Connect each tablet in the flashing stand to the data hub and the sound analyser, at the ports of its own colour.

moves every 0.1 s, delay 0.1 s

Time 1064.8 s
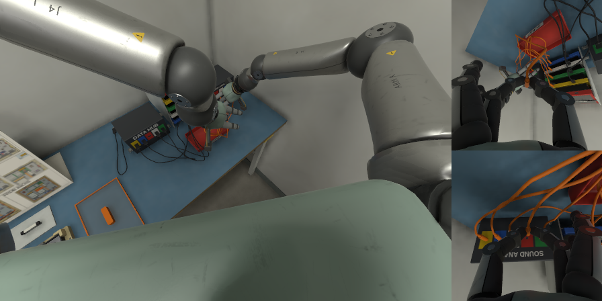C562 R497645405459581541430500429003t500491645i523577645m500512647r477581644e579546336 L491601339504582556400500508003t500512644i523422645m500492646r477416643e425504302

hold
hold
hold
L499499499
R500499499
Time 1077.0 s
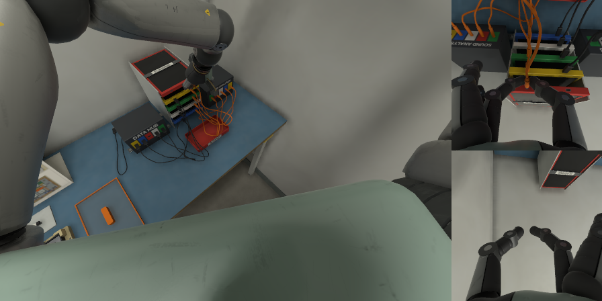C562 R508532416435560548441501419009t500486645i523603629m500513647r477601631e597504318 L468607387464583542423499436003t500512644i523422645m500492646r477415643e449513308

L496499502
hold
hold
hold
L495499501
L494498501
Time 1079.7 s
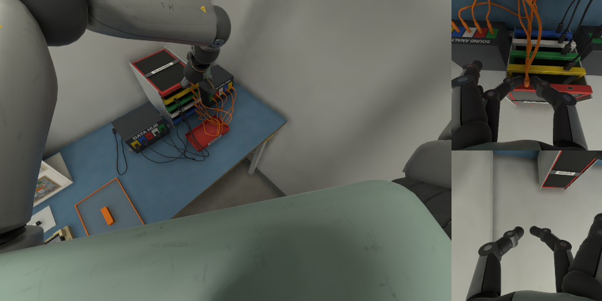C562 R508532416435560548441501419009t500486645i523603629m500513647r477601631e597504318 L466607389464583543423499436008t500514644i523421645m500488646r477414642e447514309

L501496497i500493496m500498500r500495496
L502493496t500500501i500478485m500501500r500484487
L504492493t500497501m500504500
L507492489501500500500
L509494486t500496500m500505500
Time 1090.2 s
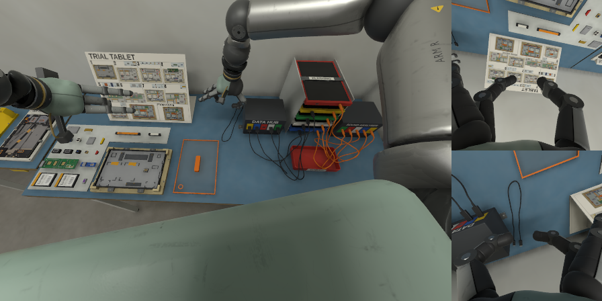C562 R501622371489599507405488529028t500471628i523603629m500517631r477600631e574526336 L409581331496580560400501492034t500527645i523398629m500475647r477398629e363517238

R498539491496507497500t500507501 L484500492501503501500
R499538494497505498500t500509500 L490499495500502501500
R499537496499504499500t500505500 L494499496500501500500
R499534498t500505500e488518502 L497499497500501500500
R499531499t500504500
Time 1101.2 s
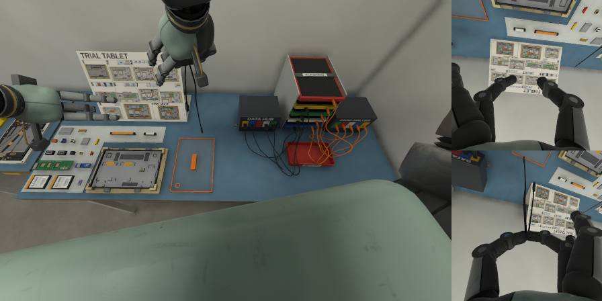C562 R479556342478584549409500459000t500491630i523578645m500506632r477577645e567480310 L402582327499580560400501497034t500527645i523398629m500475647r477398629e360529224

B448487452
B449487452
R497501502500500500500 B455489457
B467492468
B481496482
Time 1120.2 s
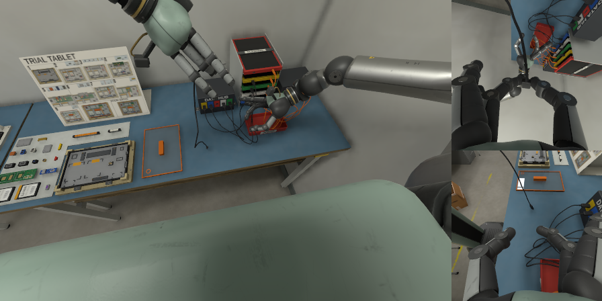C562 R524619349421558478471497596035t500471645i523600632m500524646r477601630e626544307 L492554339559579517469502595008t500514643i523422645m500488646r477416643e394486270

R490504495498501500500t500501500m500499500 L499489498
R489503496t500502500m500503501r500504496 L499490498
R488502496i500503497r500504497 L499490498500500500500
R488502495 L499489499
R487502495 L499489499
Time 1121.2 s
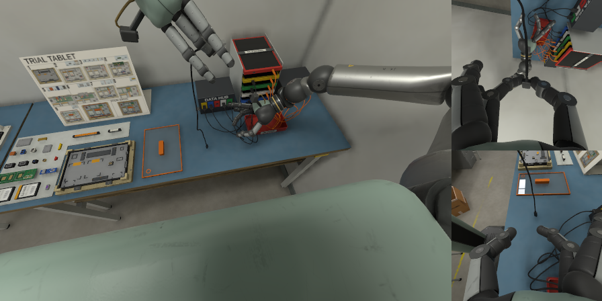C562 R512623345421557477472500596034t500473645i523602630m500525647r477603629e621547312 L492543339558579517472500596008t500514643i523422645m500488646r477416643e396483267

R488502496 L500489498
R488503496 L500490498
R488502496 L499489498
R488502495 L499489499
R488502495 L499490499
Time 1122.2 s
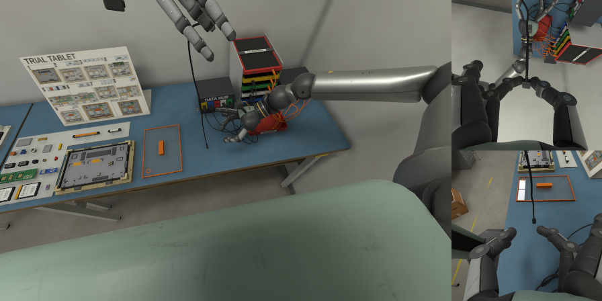C562 R500626341421557477472500596034t500473645i523602629m500525647r477603629e615550318 L492532339558579517472500596008t500514643i523422645m500488646r477416643e397480264

L500478499
L500474498
L500473498
L499474498
L499478498t500466479m500552451
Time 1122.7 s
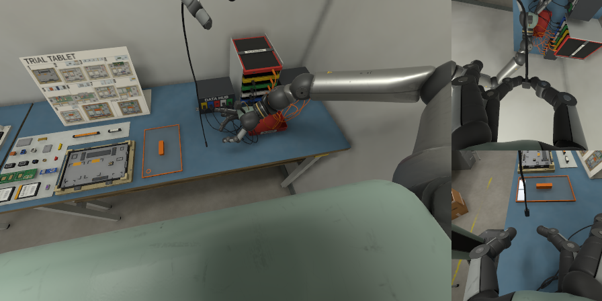C562 R499626341421557477472500596034t500473645i523602629m500525647r477603629e615550319 L492520339558579517471500596008t500514643i523422645m500488646r477416643e400477262

L499484498
L499491499
L499496499
hold
hold
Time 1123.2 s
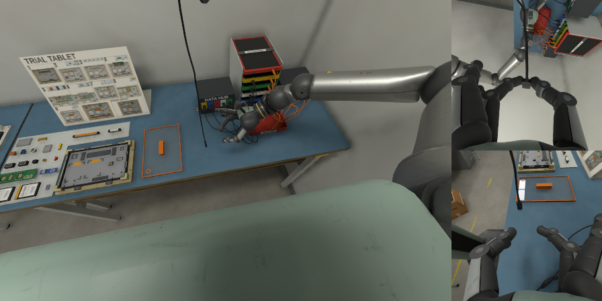C562 R499626341421557477472500596034t500473645i523602629m500525647r477603629e615550319 L492514339558579517471500596008t500514643i523422645m500488646r477416643e402476261

hold
hold
hold
L499500498
hold
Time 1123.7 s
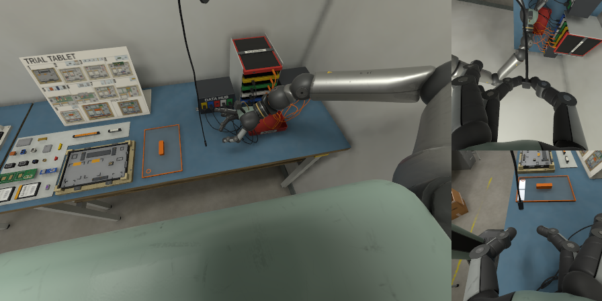C562 R499626341421557477472500596034t500473645i523602629m500525647r477603629e615550319 L492514339558579517471500596008t500514643i523422645m500488646r477416643e402476261

hold
hold
hold
hold
hold
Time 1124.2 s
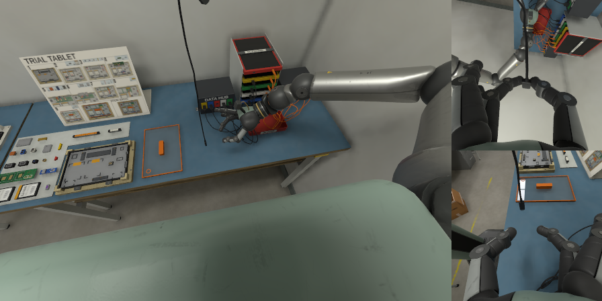C562 R499626341421557477472500596034t500473645i523602629m500525647r477603629e615550319 L492514339558579517471500596008t500514643i523422645m500488646r477416643e402476260

R493502496500499500500
R485505492500498500500
R479506490500498499500
R476505489500498499500
R474503489e482503512
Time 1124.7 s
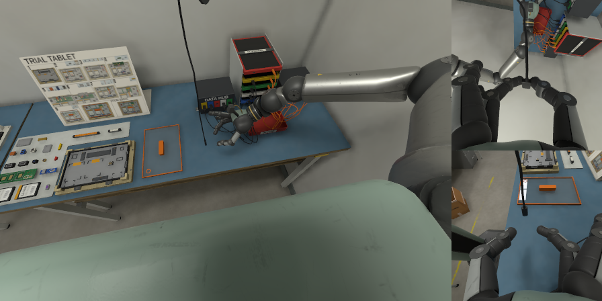C562 R493628338422557475469500595034t500473645i523602629m500525647r477603629e611552322 L492514339558579517471500596008t500514643i523422645m500488646r477415643e402476260

R476501490e482502512
R480500492
R485500494
R492499497
hold
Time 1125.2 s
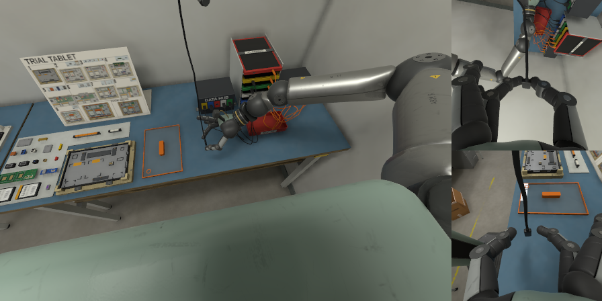C562 R482630334422558474468500595034t500473645i523602629m500525647r477603629e603554326 L492514339558579517471500596008t500514643i523422645m500488646r477415643e402476261

hold
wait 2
R500499498
R500499499t500503500m500496500
R501499501t500504499m500493498r500499501
R501499502t500514496i500495504m500478492r500495504
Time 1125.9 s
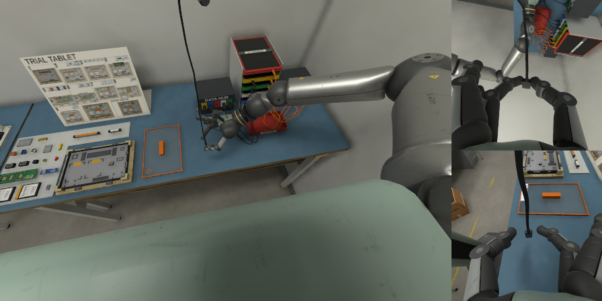C562 R482630334422557474469500595033t500474645i523602629m500524647r477603629e603554327 L492514339558579517471500596008t500514643i523422645m500488646r477415643e402476261

R501499501t500502500i500501500m500498500r500499500
Rt500503501m500500502r500501499
Rt500501502m500503504
Ri500501499
Rt500504500m500496500
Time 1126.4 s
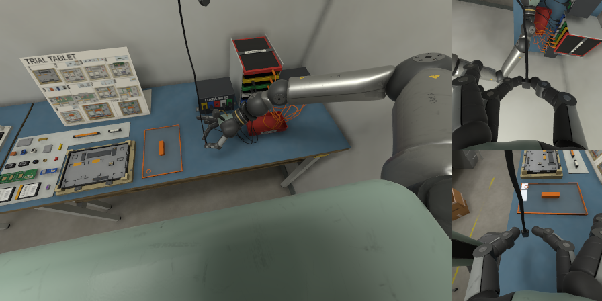C562 R482630335422557474468500595019t500480644i523602629m500516646r477603629e603554327 L492514339558579517471500596008t500514643i523422645m500488646r477415643e402476261

Rt500505500m500495500
Rt500505500m500495500
Rt500504500m500495500 Lm500552450
Rt500507497i500499501m500488494r500499501
Rt500522488i500496503m500466478r500494505
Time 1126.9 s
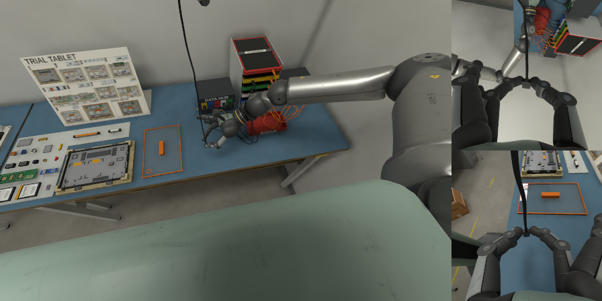C562 R482630335422557474469500595010t500485645i523602629m500512647r477603629e603554327 L492514339558579517471500596008t500514643i523422645m500488646r477415643e402476261

Rt500534477i500494505m500452458
Rt500537474i500494505m500450454r500494505
Ri500494505r500494505
Rt500535476i500494505r500494505
Ri500493505r500493505
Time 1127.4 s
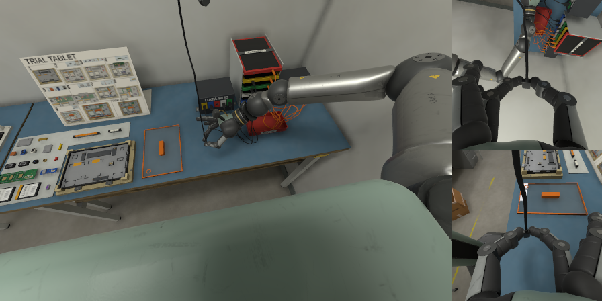C562 R482630335422557474469500595005t500488643i523596634m500510645r477596634e603554327 L492514339558579517471500596008t500514643i523422645m500488646r477415643e402476261

Ri500493504r500493504
R500498499i500493504r500494504 L499500499
R502493499501500499500i500493504r500493504 L495506501
R505487499501500497500i500493504r500493504 L491513503e497505501
R507480500501500495500i500493504r500495502 L486522506e493507502
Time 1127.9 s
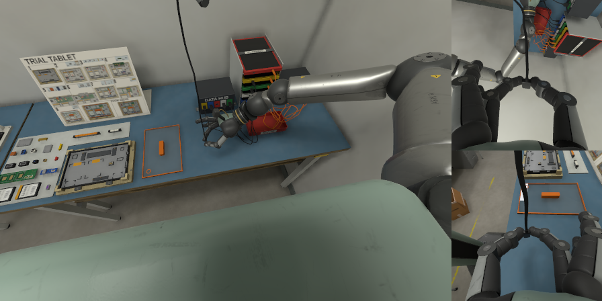C562 R483629335423558475469500595005t500488643i523586641m500510645r477587641e603553326 L491515339558579517471500596008t500514643i523422645m500488646r477415643e401476261

R509473501502500494500i500494503r500496502 L482529508
R512467501503500493500e507471497 L476537511
R515464502503499492500i500497501r500496502 L473542513501499500500
R517464505506497490500 L472544514500497501500
R520465508510495490500 L472545514499493502500
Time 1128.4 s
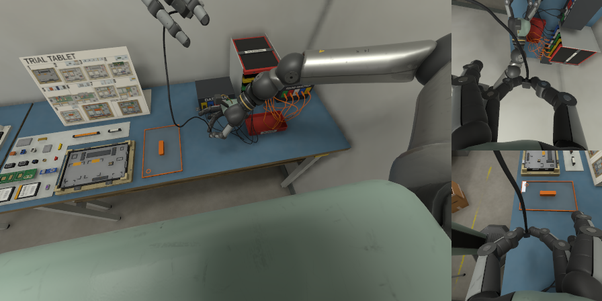C562 R489613336430568477468499595005t500488643i523578645m500510645r477580644e607540324 L480532345559579518471500596008t500514643i523422645m500488646r477415643e395482262

R525471515517490490500 L473545514497487503500
R529478521523486489500 L475542513495481505500e494513511
R531486526528482489500e498470493 L478538512494476506500e500508511
R531494529530478489500e499476493 L482532510494474506500e506501510
R531499531530476488500e498481495 L484528508494472506500e509499510
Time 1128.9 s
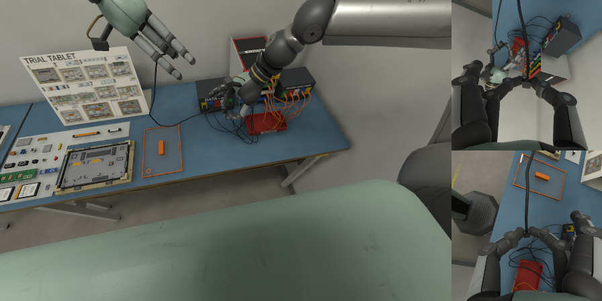C562 R504600347447585493448474581005t500488643i523577645m500510645r477578645e609524320 L466556353547584527445504584008t500514643i523422645m500488646r477415643e390488267

R531501531529475486500 L485527508496470505500e510499511
R531501531527474483500 L486527508498470504500e510500512
R530500531524474480500 L487527508500470502500e511502514
R530499532522474479500 L490530509501470501500e514504519
R530496533522474479500 L496533512502471501500e520506526
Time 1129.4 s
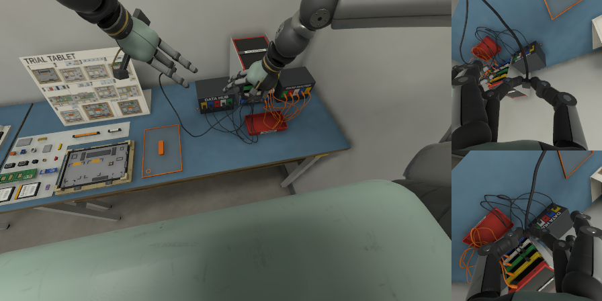C562 R521601365469593520411464528005t500488643i523577645m500510645r477578645e607514318 L457572359522589540409503542008t500514643i523422645m500488646r477415643e394488272

R530491534522475481500e501497499 L508538515503473500500e530510536
R530487534520477484500e510507496 L519542518503475500500e540514542
R526484529516482490500 L529541519502481499500e544520543
R521481524513487495500 L536538519502487499500e545524540
R514479519510492500500 L539534518502492498500e544525534
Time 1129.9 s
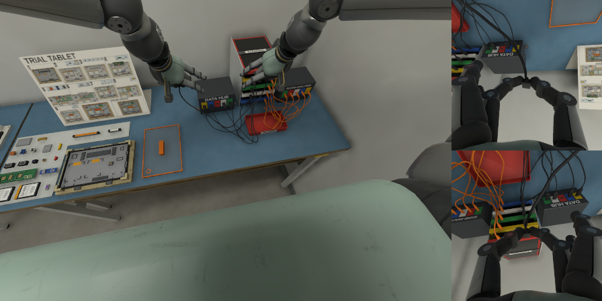C562 R536596384483588544403492478005t500488643i523577645m500510645r477578645e610513315 L462593368500587549400502496008t500514643i523422645m500488646r477415643e411495291

R510479515507495503500 L540532517502495498500e542527529
R507480513505496503500 L538533516502497498500e539530525
R506484511505496503500 L535534515502498498500e536531521
R505490510504497503500 L528534513502498498500e527534518
R504496507503498502500 L520531511e515539516
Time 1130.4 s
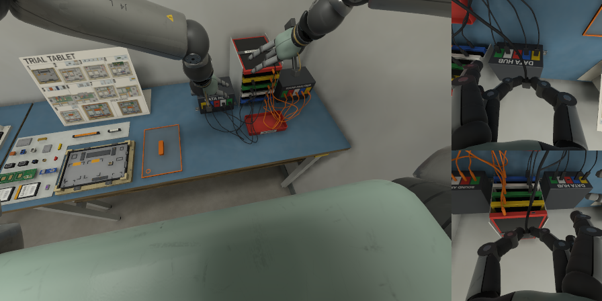C562 R542586394474580554406493466005t500488643i523577645m500510645r477578645e618515309 L483613379497586552401505486008t500514643i523422645m500488646r477415642e434509307

R502500504502498502500 L513531508e511537513
R501503502502499501500 L508531507501500499500e512530509
R500506501501499501500 L505531506e509529507
R500509499e501511503 L503531504e504534508
R500510499e501513504 L500531504500499500500t500467480m500552449e503533506
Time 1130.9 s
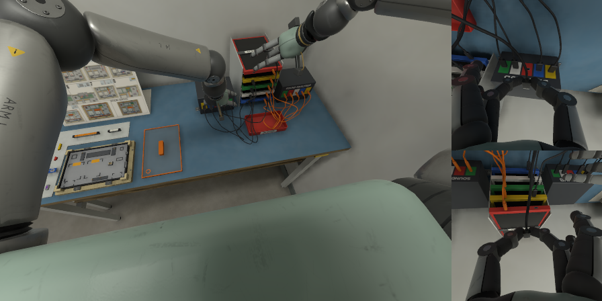C562 R544587397470578555408491463005t500488643i523577645m500510645r477578645e620518307 L491631385497585553401507484008t500514643i523422645m500488646r477415642e440527313

R499511499e500511504 L498529503e502531505
R499509499 L498522502e499527502
R499506498 L498515501e498520500
L498507500
hold
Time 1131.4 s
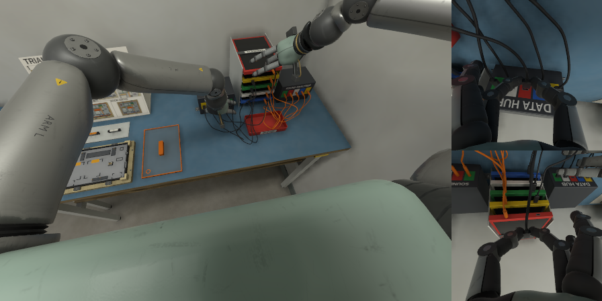C562 R544592397470577555408490463005t500488643i523577645m500510645r477578645e621523308 L490645387497585552402507484008t500514643i523422645m500488646r477415642e440542314

R499498499 Lt500464476m500551455
hold
hold
hold
hold
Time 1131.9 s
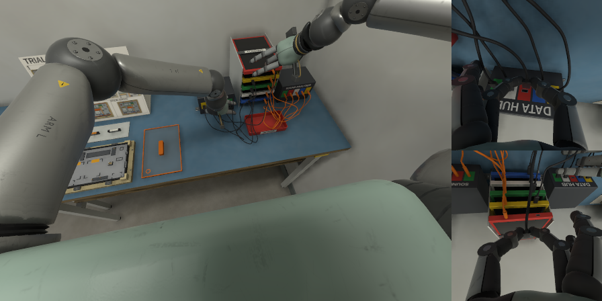C562 R544592397470577555408490463005t500488643i523577645m500510645r477578645e621523308 L490645387497585553402507484008t500514643i523422645m500488646r477415642e440542314

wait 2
L500498501501500500500
L500497504
Rt500534477m500450453 L500497505501500500500
L499497504
L499498503
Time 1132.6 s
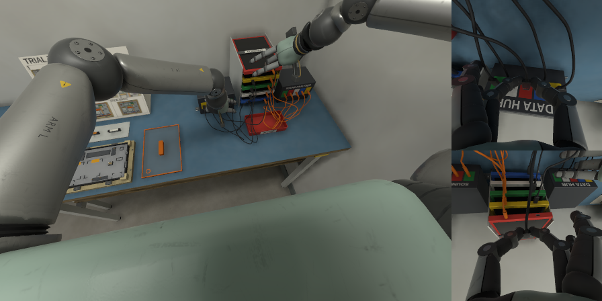C562 R544592397470577555408490463005t500488643i523577645m500510645r477578645e621523308 L491644389497584554402507484008t500514643i523422645m500488646r477414642e441542315

L499500502
L499501502
L498501502
L498500502
L497500503
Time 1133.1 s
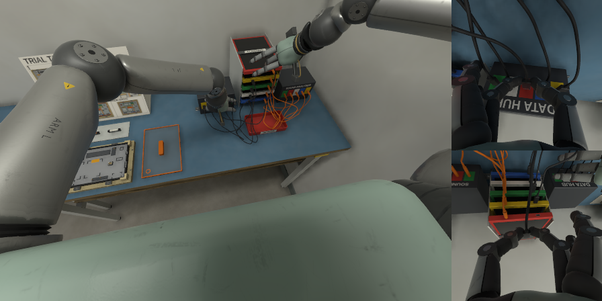C562 R544592397470577555408490463005t500487643i523577645m500510645r477578645e621523308 L491645391497584554402507484008t500514643i523422645m500488646r477414642e441543315

L497500504501500500500
L497499504
L496499505
L496498505
hold
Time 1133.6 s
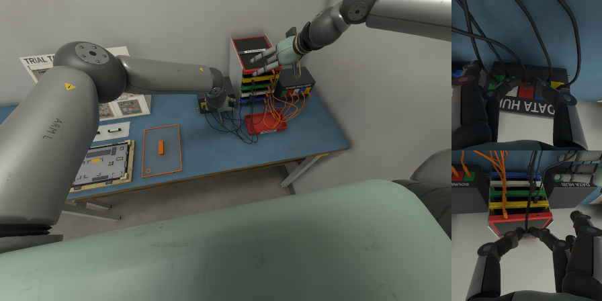C562 R544592398470577555408491463005t500487643i523577645m500510645r477578645e621523309 L490645392497584554401507484008t500514643i523422645m500488646r477414642e441544315

L497499504
hold
hold
L496499506
L495499508
L495499509
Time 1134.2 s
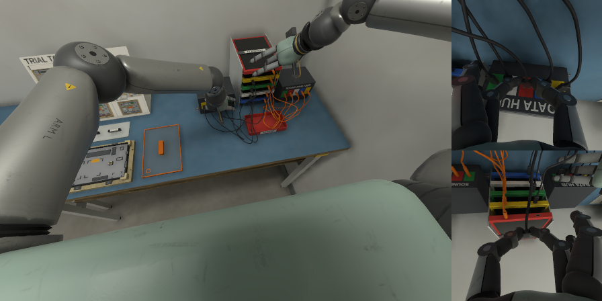C562 R544592398470577555408491463005t500487643i523577645m500510645r477578645e621523309 L490645393497584554401507484008t500513643i523422645m500488646r477414642e441544315

L494498510
L494498511
L493498511
Re499499501 L493498511e500507500
L493498511e498508500
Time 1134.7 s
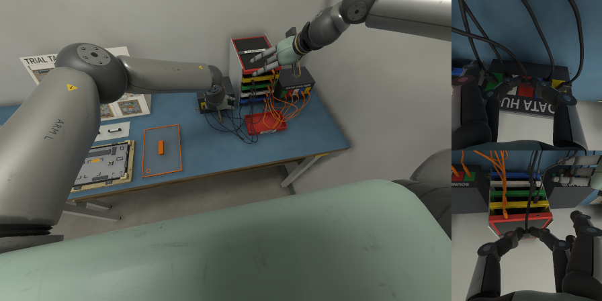C562 R544592398469577555408491463005t500487643i523577645m500510645r477578645e620523310 L490645394498585553401507485008t500513643i523422645m500488646r477414642e442544316

L493498511e500506500
hold
L493498511
hold
L493498510
L495499506
